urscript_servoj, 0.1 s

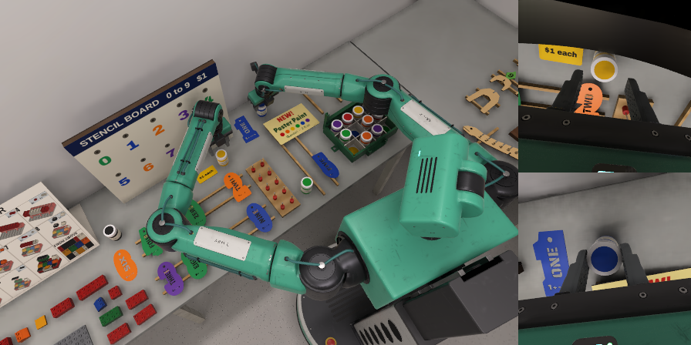R joints 86 -7 -94 43 -100 73 -138, 775 97 62, 25 4 -97, 17 -98 0, 40. L joints 86 50 -85 91 87 -91 50, 642 321 109, 0 0 -100, 17 -99 0, 55. Torso joints 567. Base. Camera -45 404 1221, 43 -14 -89, -42 -90 -7
servoj([1.5062, -0.1180, -1.6407, 0.7487, -1.7418, 1.2808, -2.4152]) # right
rq_move(161) # right
servoj([1.5034, 0.8737, -1.4900, 1.5845, 1.5189, -1.5964, 0.8800]) # left
rq_move(129) # left
set_torso([0.567])
set_base([0.000, 0.000, 0.0000])

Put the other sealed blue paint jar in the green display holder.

servoj([1.5565, -0.1104, -1.6201, 0.7657, -1.7184, 1.3285, -2.4162]) # right
rq_move(175) # right
servoj([1.5034, 0.8743, -1.4900, 1.5857, 1.5187, -1.5962, 0.8805]) # left
set_base([0.000, 0.000, -0.0001])
